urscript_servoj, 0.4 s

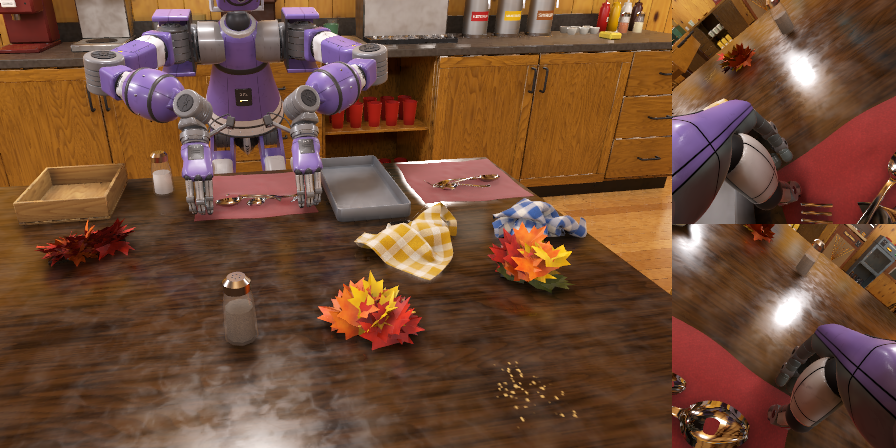R joints 119 32 -97 86 52 -61 67, 658 -103 779, 0 0 -100, 100 0 0, 23, tips 15 28 124, 21 66 125, 4 66 125, -13 67 122. L joints 119 33 -96 86 52 -61 65, 660 113 779, 0 0 -100, -100 0 0, 24, tips 15 -27 124, 21 -66 125, 4 -66 125, -12 -67 122. Torso joints 292. Base. Camera 1770 -12 1258, -88 16 -44, 18 98 0
servoj([2.0789, 0.5563, -1.6897, 1.5014, 0.9009, -1.0687, 1.1612]) # right
rq_move(193) # right
set_thumb([0.015, 0.028, 0.124]) # right
set_index([0.021, 0.066, 0.125]) # right
set_middle([0.004, 0.066, 0.125]) # right
set_ring([-0.013, 0.067, 0.122]) # right
servoj([2.0736, 0.5747, -1.6804, 1.4959, 0.9082, -1.0593, 1.1360]) # left
rq_move(190) # left
set_thumb([0.015, -0.027, 0.124]) # left
set_index([0.021, -0.066, 0.125]) # left
set_middle([0.004, -0.066, 0.125]) # left
set_ring([-0.012, -0.067, 0.122]) # left
set_torso([0.292])
set_base([0.000, 0.000, 0.0000])

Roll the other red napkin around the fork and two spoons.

servoj([2.0585, 0.5517, -1.6925, 1.4919, 0.8812, -1.0553, 1.1690]) # right
servoj([2.0539, 0.5709, -1.6833, 1.4896, 0.8883, -1.0473, 1.1456]) # left
set_middle([0.004, -0.067, 0.125]) # left
set_ring([-0.012, -0.066, 0.122]) # left
set_base([0.000, 0.000, 0.0002])
